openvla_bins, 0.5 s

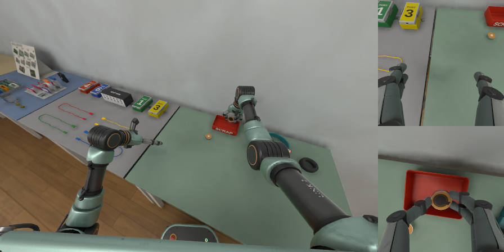R 268 -45 814, 1 47 88, 98 19 -12, 31, tips 0 -25 144, 12 23 146, -12 23 146. L -210 61 633, 24 10 97, 92 29 -26, 126, tips 0 75 145, 12 -74 147, -12 -74 147. Base. Camera 1461, 0 -67 -74

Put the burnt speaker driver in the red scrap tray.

128 128 128 128 128 128 32 128 128 128 128 128 128 128 128 128 128 128 128 128 128 128 255 128 128 128 128 128 128 128 128 128 127 128 131
